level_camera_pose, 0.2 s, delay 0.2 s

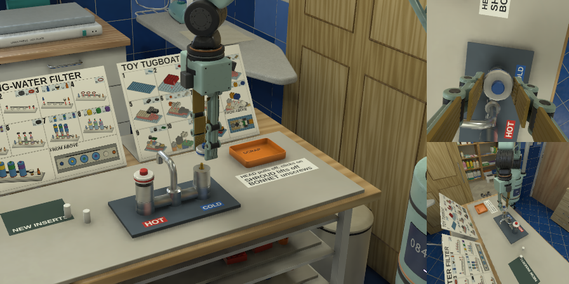R -15 717 1426, 0 100 0, 48 0 -88, 48. Camera 886, 0 44 90, 100 -1 0
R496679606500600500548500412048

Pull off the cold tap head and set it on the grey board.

R513686616500600500548500412039
